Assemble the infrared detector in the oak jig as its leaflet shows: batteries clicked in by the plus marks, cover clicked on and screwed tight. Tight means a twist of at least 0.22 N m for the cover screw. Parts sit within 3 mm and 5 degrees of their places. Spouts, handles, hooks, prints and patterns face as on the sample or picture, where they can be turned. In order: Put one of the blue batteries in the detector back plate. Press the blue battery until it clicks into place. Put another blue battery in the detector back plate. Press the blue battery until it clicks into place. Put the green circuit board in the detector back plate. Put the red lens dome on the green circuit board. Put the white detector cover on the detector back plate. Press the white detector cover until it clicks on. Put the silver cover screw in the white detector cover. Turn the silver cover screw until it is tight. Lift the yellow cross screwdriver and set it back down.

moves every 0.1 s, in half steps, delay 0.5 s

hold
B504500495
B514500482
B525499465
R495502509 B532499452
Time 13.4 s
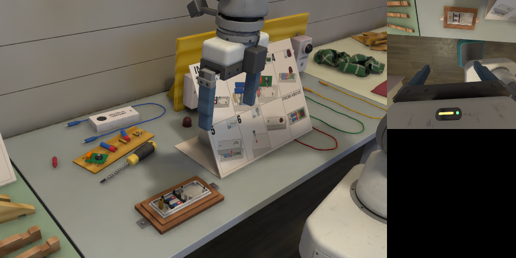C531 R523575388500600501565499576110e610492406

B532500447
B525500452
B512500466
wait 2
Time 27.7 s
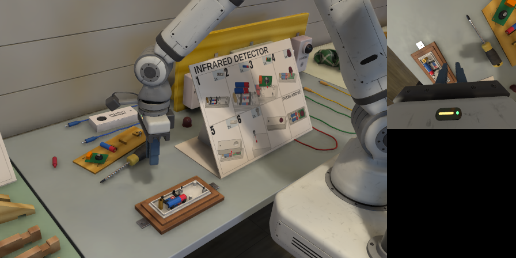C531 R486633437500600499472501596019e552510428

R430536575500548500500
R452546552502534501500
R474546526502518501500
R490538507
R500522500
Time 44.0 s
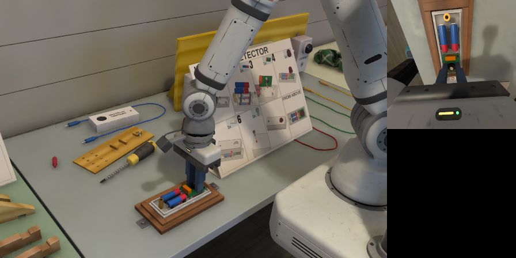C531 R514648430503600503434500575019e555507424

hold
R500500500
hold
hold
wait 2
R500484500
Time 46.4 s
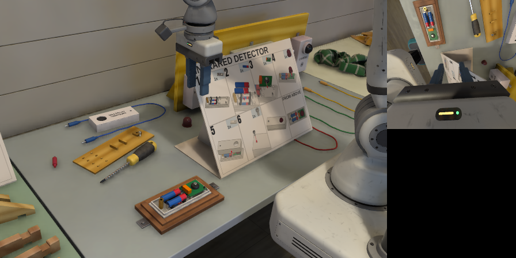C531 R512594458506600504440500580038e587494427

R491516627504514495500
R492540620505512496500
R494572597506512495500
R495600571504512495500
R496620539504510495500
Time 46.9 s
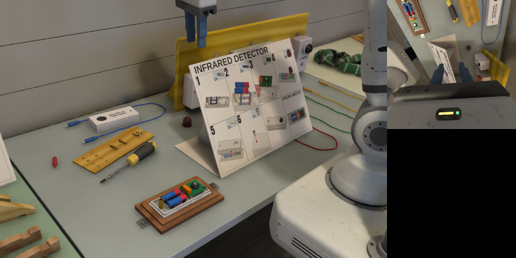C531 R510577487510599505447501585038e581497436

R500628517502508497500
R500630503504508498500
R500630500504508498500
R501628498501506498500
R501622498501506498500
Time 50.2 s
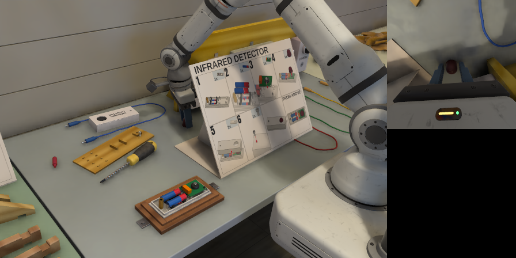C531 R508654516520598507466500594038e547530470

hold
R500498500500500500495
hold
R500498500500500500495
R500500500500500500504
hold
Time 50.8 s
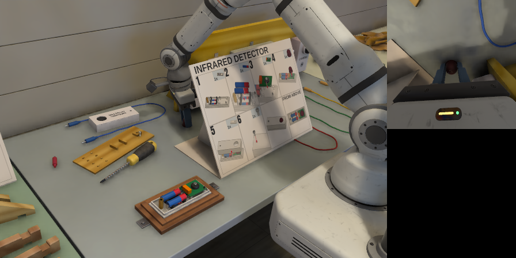C531 R508654516520598507466500594028e547530470

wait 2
R501484498
R501466498
R501440498
R501422498500498500500
R500410493500496500500
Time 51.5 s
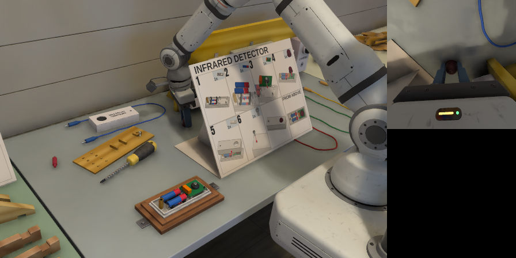C531 R508654516520598507466500594027e547530470

R502404487500494500500
R501392481500492500500
R500380476500488500500
R502374474498488499500
R503374472500488497500
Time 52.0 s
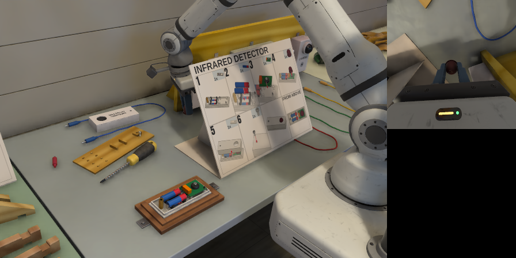C531 R509638515519598507465500594027e553522465

R502378464501486498500
R502382450500484500500
R506394430500482500500
R506410413498482499500
R507432396498482499500
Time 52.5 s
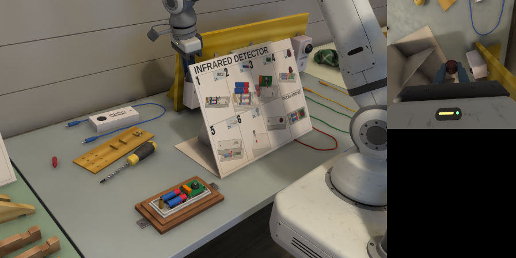C531 R509610510519598509457500590027e562510455

R508452384498480499500
R509474375500480500500
R509492373500482500500
R507512371497482500500
R506530376497482500500
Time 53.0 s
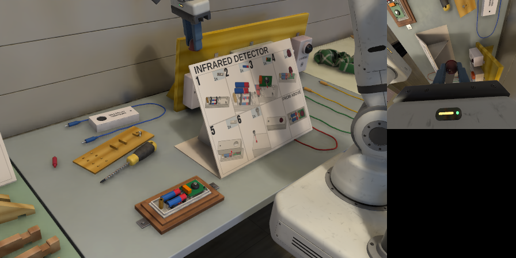C531 R510580489517598512442500582027e578498437

R508552384498480499500
R505574398498480499500
R503598418497482500500
R503614438499484502500
R503624452499484502500
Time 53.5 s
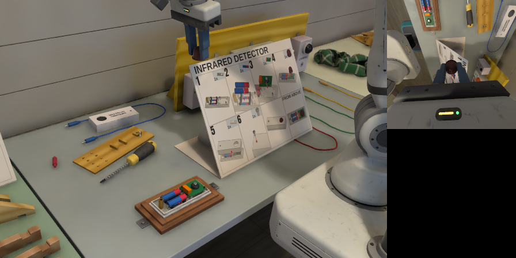C531 R512579459515598515430499571027e588494426

R503626462500484500500
R502626470500486500500
R502620474499488502500
R501602481499490502500
R501580488
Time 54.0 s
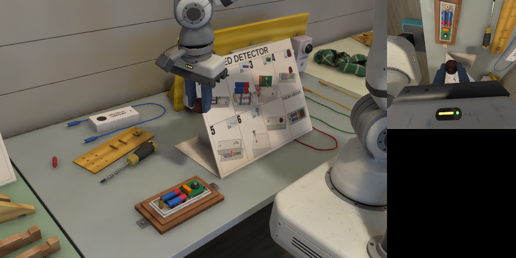C531 R514602437512598518419500558027e586494422

R501558496
R501538498
R500518500
R500506500
R500500500500498500500
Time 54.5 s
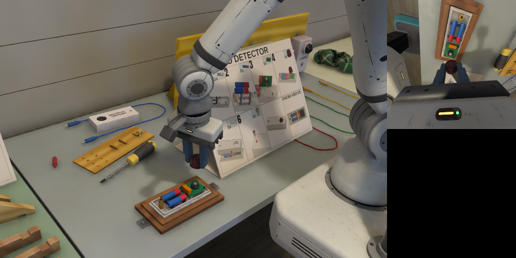C531 R514632430510598519413500549027e567501420

hold
hold
hold
hold
R499508502498502499500
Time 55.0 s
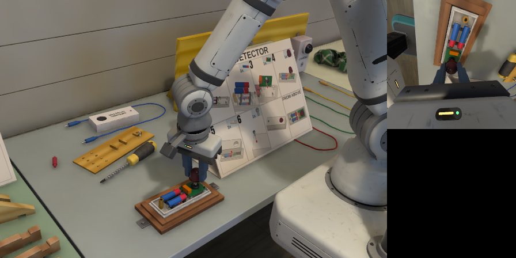C531 R514640430510598519412500548027e559505419

R500516503
R500520503
R502520501
R500516500
R500514500
R500512500
R500510500
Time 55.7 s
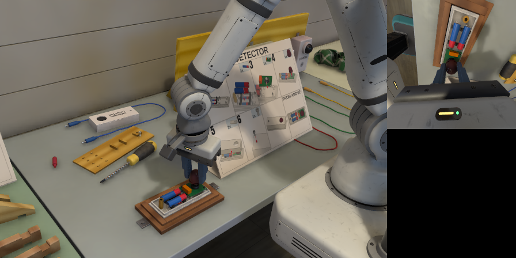C531 R514642430511598518413501548027e558505420

hold
hold
hold
R500500500500500500490
R500498500500500500510
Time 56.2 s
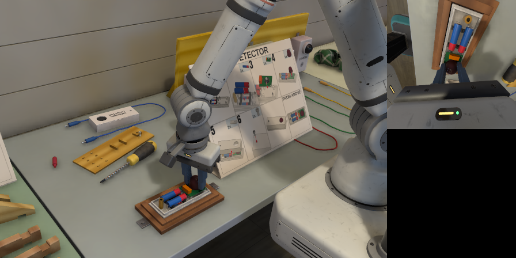C531 R514646430511598518413501548027e554508420

R500498500500500500509
hold
hold
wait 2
R501486498
R500468500
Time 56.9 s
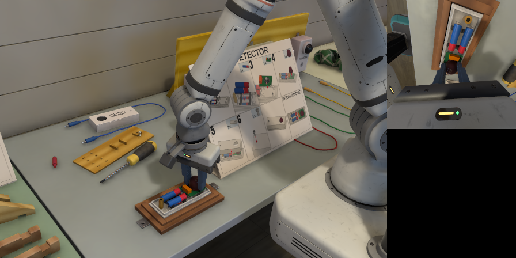C531 R514646430511598518413501548027e554508420

R494446505
R481432513499502502532
R457442528496506502500
R433464545496510502500
R410484558496512502500
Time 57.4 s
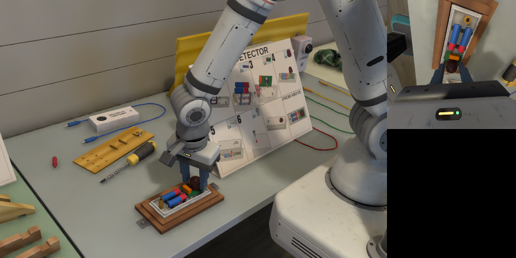C531 R514644430511598518413501548036e555507420

R400494566495512504500
R398498572495512504500
R397500576496514505500
R403502582496514505500
R411502588495514506500
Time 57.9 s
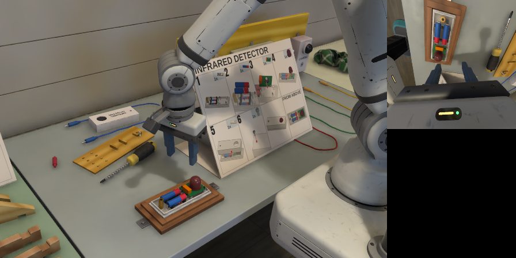C531 R503631437510598515415501553056e561504423

R422506597495514506500
R430508603495514506500
R440512610495514506500
R449514614495514506500
R458514618496514505500
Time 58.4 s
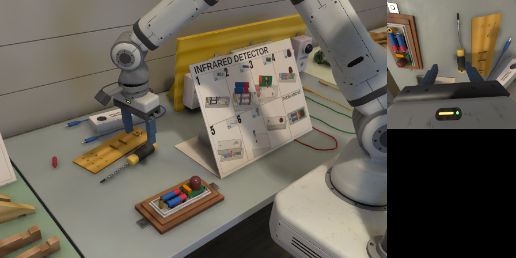C531 R477631457508599509422501563068e545515434

R464516620496512505500
R468518618496512505500
R471520610496512505500
R478532585499510504500
R484544555499506504500
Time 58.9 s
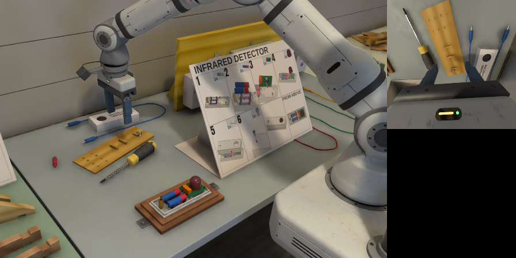C531 R460633486504600503431501573068e534531450

R491542526
R497534510
R500518500
R501506498
hold
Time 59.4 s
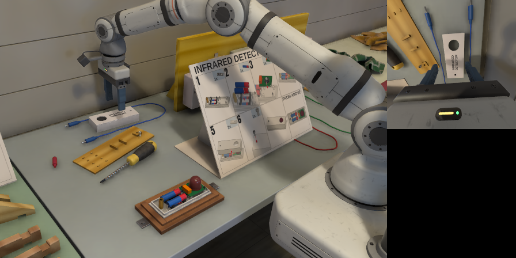C531 R453640513501600500439501579068e528552467

hold
hold
hold
hold
R498504493500502500500
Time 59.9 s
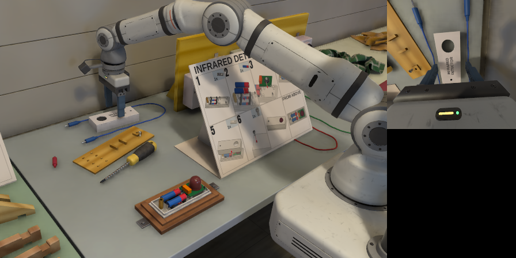C531 R452646515500600499439501579068e527558469

R497512488
R497518490
R498520496
R501520498
R501518498
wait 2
R500500500503500500460
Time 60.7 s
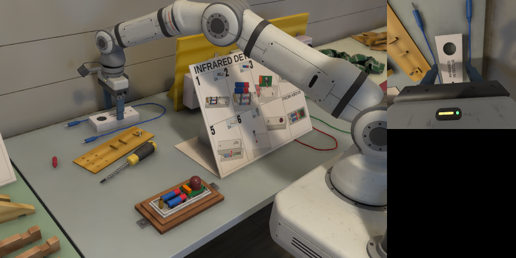C531 R452648514500600500440501580068e526559469

R500500500503500500460
R500500500500500500460
R500498500500500500460
R501500498500500500490
R501500498500500500490
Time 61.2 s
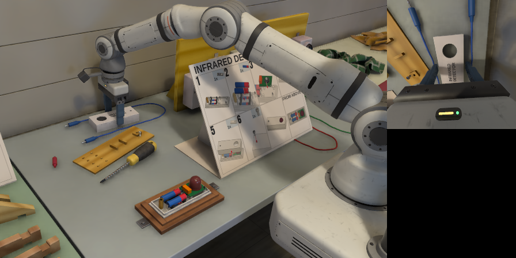C531 R452652513500600499440501580068e526561469

R500498500500500500490
hold
hold
hold
hold
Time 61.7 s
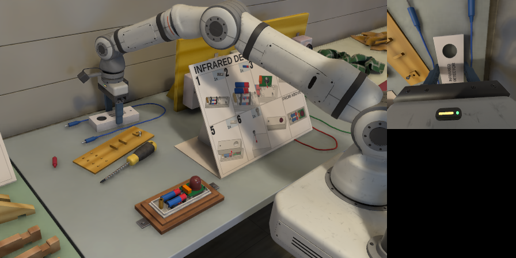C531 R451652513501600501440500580057e526560469

R500486500
R501466498500502500500
R505440494500506500500
R510426483500514500500
R522434464498534499500
R533454445498554499500
R541470433500566500500
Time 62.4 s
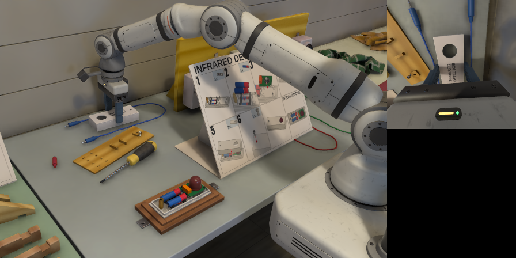C531 R451649513501600501440500580057e526559468

R545478429500570500500
R544482426498570499500
R544484426498572499500
R544484426498572499500
R545484424498572499500
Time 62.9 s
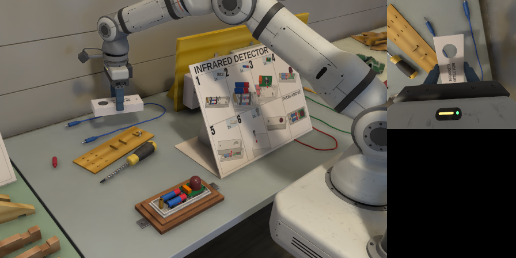C531 R457635505501600500467500594057e531544463

R544486426498572499500
R544486426498572499500
R546488427498572499500
R546490427500572500500
R544490426500574500500
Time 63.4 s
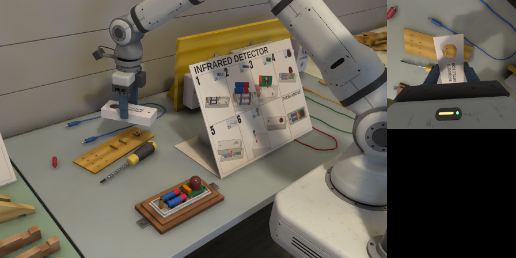C531 R469631485500600500531500595057e540526452

R544490426498574499500
R544492426498572499500
R544496426498572499500
R544496426498572499500
R544496426500572500500
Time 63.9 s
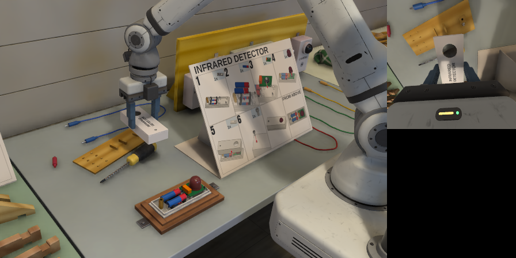C531 R482628463500600500587500550057e551512439

R546496427500572500500
R546496427498572499500
R543498427498572499500
R541502431498568499500
R533518445498554499500
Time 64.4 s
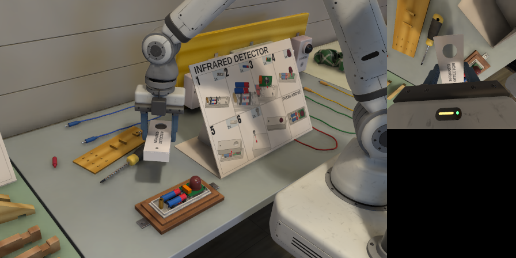C531 R492627445500600499600500492057e558506432

R524534460498540499500
R513540479500522500500
R505534494500508500500
R501520498
hold
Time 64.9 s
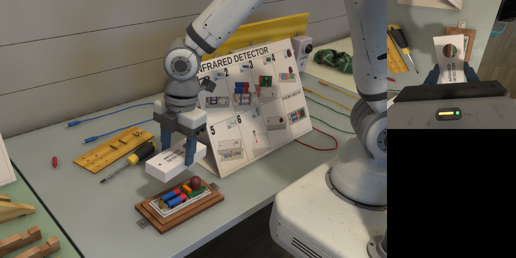C531 R505627426500600500573500432057e567501422

R500500500
hold
hold
hold
hold
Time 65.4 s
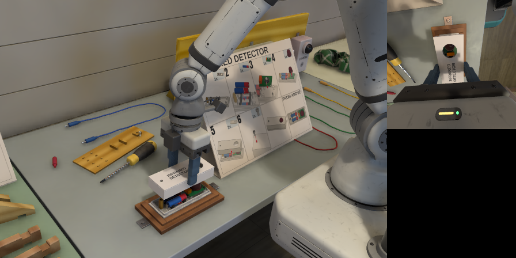C531 R506635423500600499566499425057e563502421

R502510501
R500520503503500500500
R500526503
R500526500
R500528500
R500528500
R500526500
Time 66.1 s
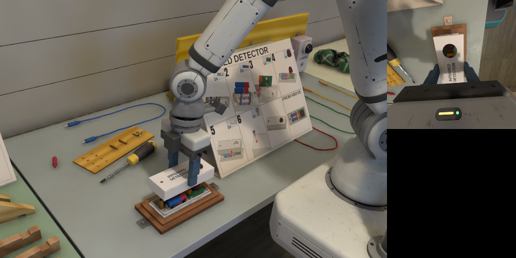C531 R506637423500600500566500425057e561503421

R500524500
R500520500
R500516500
R502508501
hold
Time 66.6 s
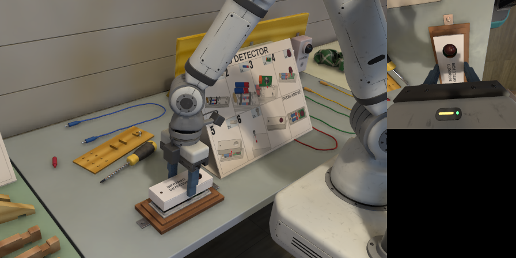C531 R506643423500600500566500425057e557506421

hold
R500502500502500501510
R500500500502500501509
hold
R502496501500500500500
R502490501
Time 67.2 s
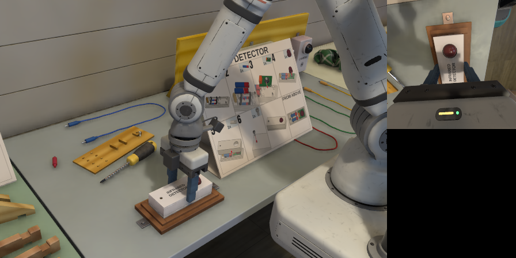C531 R506647423500600500566500425057e553508422

R500484500
R500480500
R500480500
R500488500
hold
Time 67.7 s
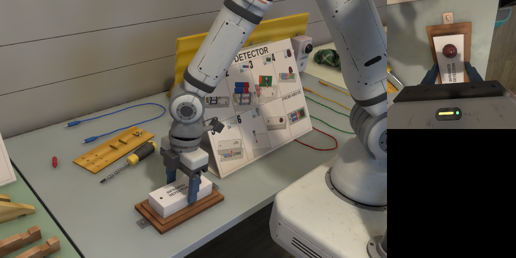C531 R506647423500600500566500425066e553508421

hold
R500498500500500500470
hold
R500500500
hold
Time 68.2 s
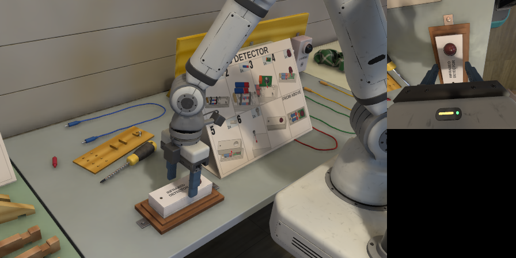C531 R506643423500600500566500425066e557506421

hold
hold
R500502500
R500510500
R500516500
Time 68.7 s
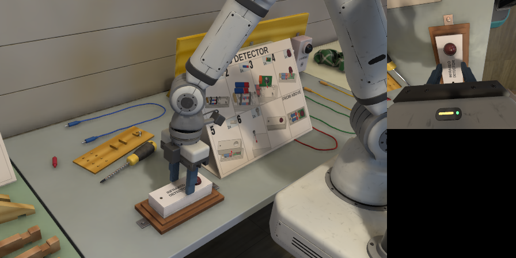C531 R506642423500600500566500425042e557506421

R500520500
R500526500
R500534500
R500536500
R500536500
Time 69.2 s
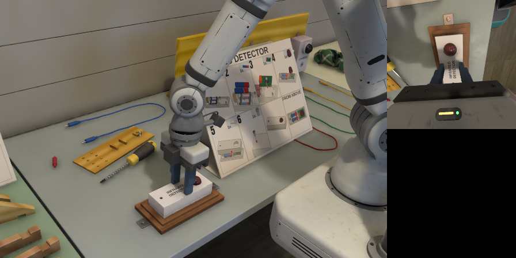C531 R506644423500600500566500425036e556506421

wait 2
R500520500
R499502502
R496470509500502500500
R490440525500504500480
R474440556500508500500
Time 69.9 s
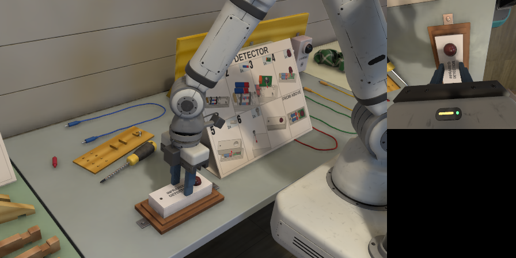C531 R506644423500600500566500425036e555507422

R460464585500512500500
R449488607500516500500
R447498617502518501500
R446502622502518501500
R443506622502520501500
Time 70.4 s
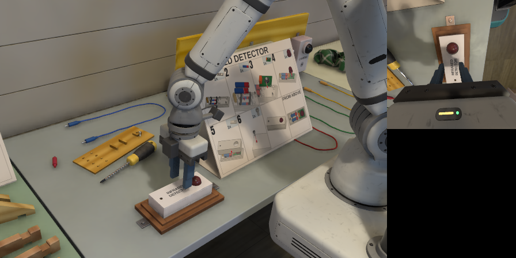C531 R505638425500600500565500424036e560504422

R443512622500520500500
R444516620500518500500
R446518619502518501500
R449520614502518501500
R460534589502514501500
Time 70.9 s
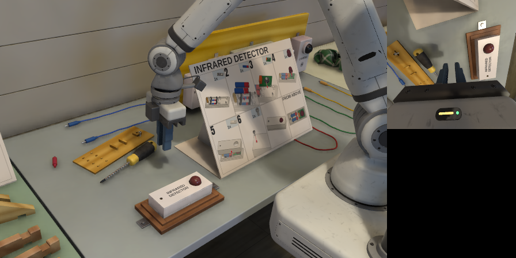C531 R493633453500600500553500415016e555508435

R471546560502510501500
R484546528
R495536511
R499520502
R500508500
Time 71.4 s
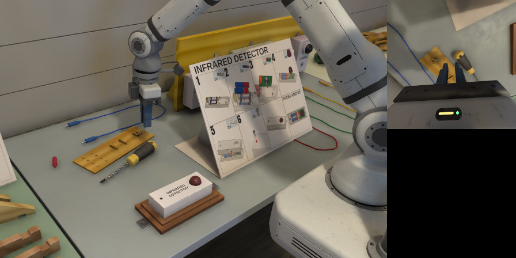C531 R478637484500600499538499407016e544522452

hold
hold
hold
hold
hold
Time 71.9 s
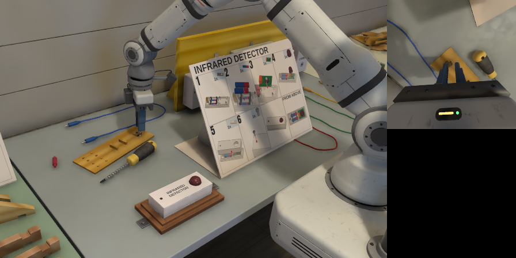C531 R474647493500600500534500406016e538531458

R500508500
R498518499
R500522500
R500518500501500498500
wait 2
R500500500
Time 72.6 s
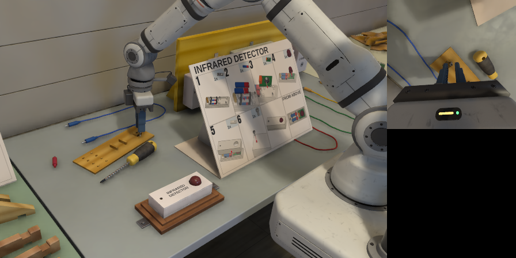C531 R474648493500600500534500406016e538531458

R500500500500500500484
hold
hold
hold
hold
hold
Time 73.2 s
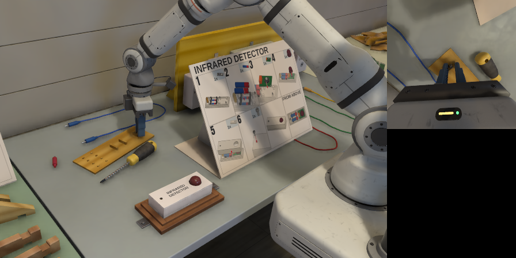C531 R474652493501600501534500406016e536533458

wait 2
R500484500
R500466500
R502442497500494500500
R503430492500484500500
R506440482500466500500
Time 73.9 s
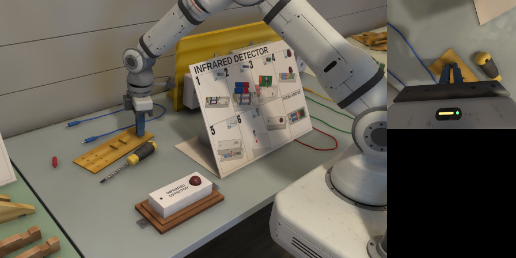C531 R474652493501600501534500406008e536533458

R507460473500450500500
R508480469498438499500
R508490466498430499500
R510494463500428500500
R510494463500428500500
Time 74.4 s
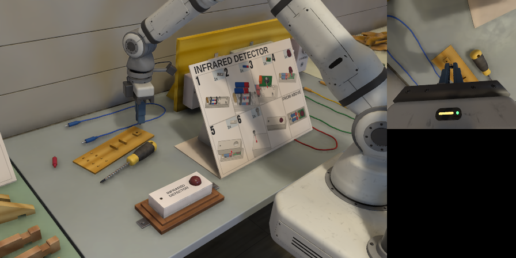C531 R474639492500600501541501409008e540527456

R512492464500426500500
R509492464500426500500
R510492463500428500500
R510492463500428500500
R510494463500428500500
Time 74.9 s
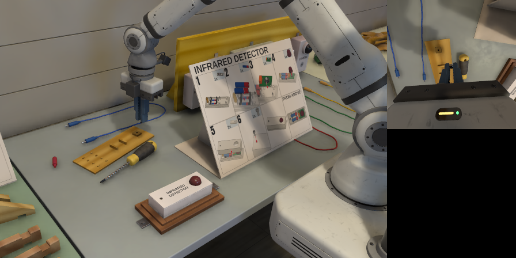C531 R477634482500600501589500454008e544520450

R510494463500426500500
R510494465500426500500
R510494465500428500500
R510494463500428500500
R510494463500426500500
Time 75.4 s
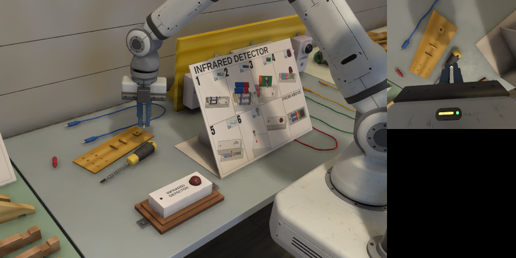C531 R479633473500600500599500513008e547517445

R510494463500426500500
R509494464500428500500
R510496463500428500500
R510496463500426500500
R510494465500426500500
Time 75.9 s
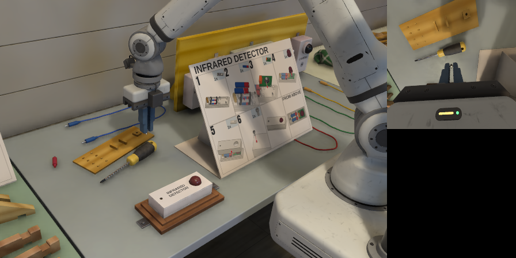C531 R482631463500600500569500572008e549513440

R510496465500428500500
R509496464500428500500
R510496463500428500500
R510496463500426500500
R510498463500426500500
